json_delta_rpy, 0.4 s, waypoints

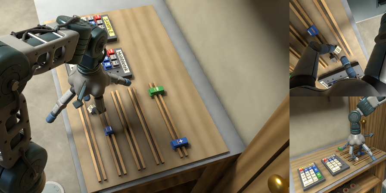R 386 202 58, 0 0 -100, -47 88 0, 29, tips 0 -24 158, 124 0 138, 0 24 157, -124 0 138. Camera 406 -337 865, 14 56 -82, 99 -10 10

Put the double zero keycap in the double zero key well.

{"arm": {"position": {"x": 0.8, "y": 0.0, "z": -23.0}, "rotation": {"roll": 0.0, "pitch": 0.0, "yaw": 0.5}, "thumb": {"thumb_x": 0.0, "thumb_y": -0.1, "thumb_z": 0.0}, "index": {"index_x": 0.1, "index_y": 0.0, "index_z": -0.1}, "middle": {"middle_x": 0.0, "middle_y": 0.1, "middle_z": 0.0}, "ring": {"ring_x": -0.3, "ring_y": 0.0, "ring_z": -0.3}}}
